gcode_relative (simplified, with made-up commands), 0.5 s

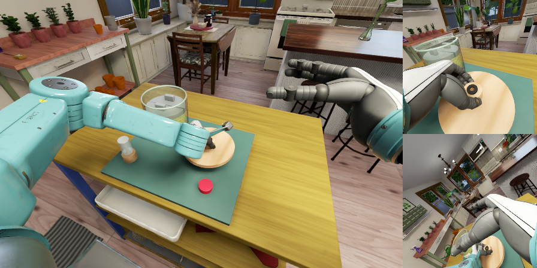R 401 26 407, 14 99 -7, 99 -15 -3, 96, tips 15 -12 123, 21 106 124, 4 106 125. L 513 200 99, 46 -27 -85, -57 -82 -5, 39, tips 15 -17 124, 21 -71 125, 4 -71 125. Camera 105 35 530, 67 31 -68, 42 -91 0

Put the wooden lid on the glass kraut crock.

T2 G91 G1 X9.5 Y28.1 Z109.7 A0.1 B0.1 C2.5 S23.7
T2 M100 (thumb) 0.0 -1.0 -0.5
T2 M100 (index) 0.0 1.0 -0.5
T2 M100 (middle) -0.3 1.1 -0.2
